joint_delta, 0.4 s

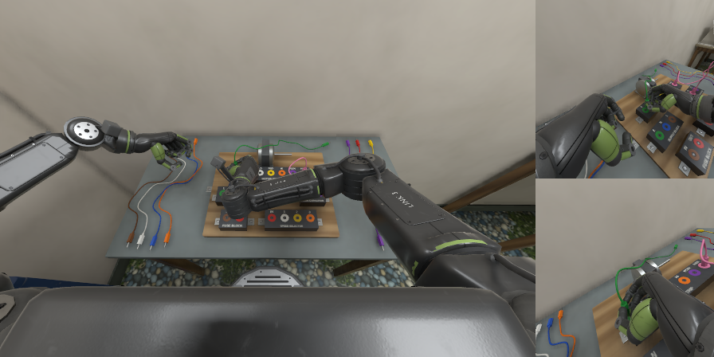R joints 65 2 -104 97 0 -94 170, 487 116 86, 60 56 -57, 69 -72 2, 0, tips 20 34 107, 19 56 107, 5 33 91, -10 43 56, -22 42 51. L joints 49 73 -56 103 115 -50 -2, 441 250 151, -25 -54 -81, -91 42 0, 12, tips 17 -28 106, 18 -66 108, 6 -44 74, -10 -40 66, -21 -39 59. Torso joints 426. Base. Head 0 56. Camera 94 3 583, 56 0 -83, 0 -100 0

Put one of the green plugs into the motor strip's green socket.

R432507504477360505492500t500512494i502489493m500500501r500500500l500500500 L502500501501500498502501t500500501i500501500m500500500r500500500l501500499 T499 B500500500 E500499
